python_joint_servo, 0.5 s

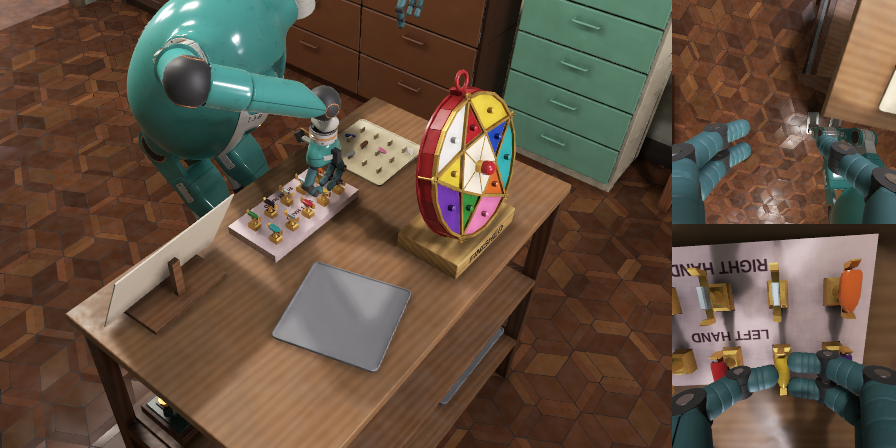R joints 146 76 -121 121 -73 64 163, 446 -210 57, 0 0 -100, 17 99 0, 7, tips 0 -13 130, 12 11 130, -12 10 130. L joints 111 115 -57 121 -62 102 -50, 362 379 211, 0 -1 -100, 2 -100 1, 60, tips 0 39 145, 12 -38 146, -12 -38 146. Torso joints 365. Base. Camera 1063 -1255 1090, -35 64 -68, 87 50 2
right.servo_j([2.556, 1.322, -2.118, 2.112, -1.276, 1.117, 2.837])
right.gripper.move(0.007)
right.move_thumb(0.000, -0.013, 0.130)
right.move_index(0.012, 0.011, 0.130)
right.move_middle(-0.012, 0.010, 0.130)
left.servo_j([1.931, 2.001, -0.996, 2.117, -1.078, 1.785, -0.872])
left.gripper.move(0.060)
left.move_thumb(0.000, 0.039, 0.145)
left.move_index(0.012, -0.038, 0.146)
left.move_middle(-0.012, -0.038, 0.146)
torso.move(0.365)
base.move(0.000, 0.000, 0.000)

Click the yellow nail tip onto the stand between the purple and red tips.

right.servo_j([2.569, 1.330, -2.109, 2.110, -1.262, 1.135, 2.831])
right.gripper.move(0.016)
right.move_thumb(0.000, -0.017, 0.129)
right.move_index(0.012, 0.016, 0.130)
right.move_middle(-0.012, 0.015, 0.130)
left.move_middle(-0.012, -0.039, 0.146)
